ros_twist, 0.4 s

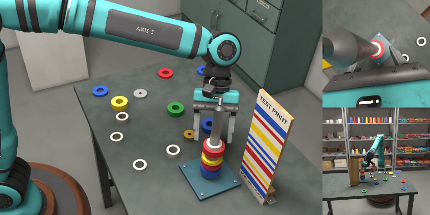R 570 -374 147, -28 -39 -88, -77 64 -4, 73. Camera 119 -851 812, 39 64 -66, 85 -52 1

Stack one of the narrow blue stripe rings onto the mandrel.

twist: {linear: {x: 0.109, y: 0.183, z: -0.016}, angular: {x: 0.03, y: 0.00, z: 0.00}}
gripper: {position: 0.073}
